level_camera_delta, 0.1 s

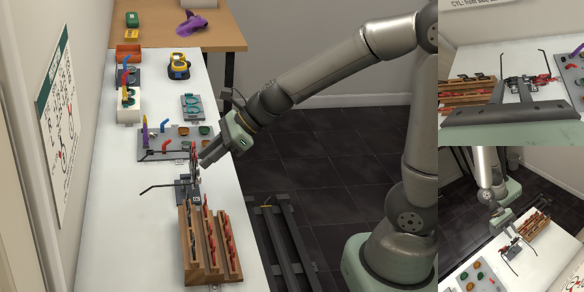R -12 632 922, -71 69 -11, -14 2 99, 28. Camera 766, 2 54 84, 100 -3 0

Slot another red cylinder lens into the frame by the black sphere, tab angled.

R519502471501499496506
